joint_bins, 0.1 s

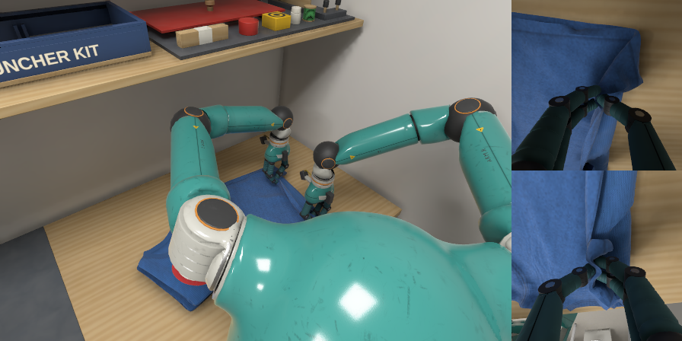R joints 118 31 -105 101 -81 60 -41, 408 22 39, 0 0 -100, 65 -76 0, 0, tips 0 -9 144, 12 3 146, -12 3 146. L joints 99 47 -86 77 -87 75 3, 573 150 38, 1 0 -100, 67 -74 0, 0, tips 0 8 146, 12 -2 146, -12 -4 148. Torso joints 443. Base. Camera -224 139 738, 76 7 -65, 12 -99 3

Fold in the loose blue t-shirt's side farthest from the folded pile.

130 127 127 129 127 130 131 0 128 128 128 128 128 128 128 128 128 126 134 131 136 126 120 130 0 128 128 128 128 128 128 128 128 128 128 128 128 128
